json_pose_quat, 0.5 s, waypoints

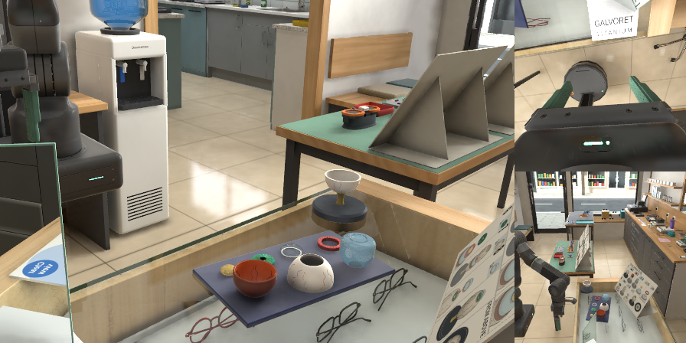R 451 -222 1041, 0 0 -100, 0 -100 0, 108. Camera 1195 -416 1264, -69 64 -35, 67 74 4
{"arm": {"position": [0.451, -0.222, 1.041], "rotation": [0.000, -1.000, 0.000, 0.001], "gripper": 0.108}}

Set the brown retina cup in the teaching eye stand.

{"arm": {"position": [0.566, -0.086, 0.972], "rotation": [0.000, -1.000, 0.000, 0.000], "gripper": 0.082}}
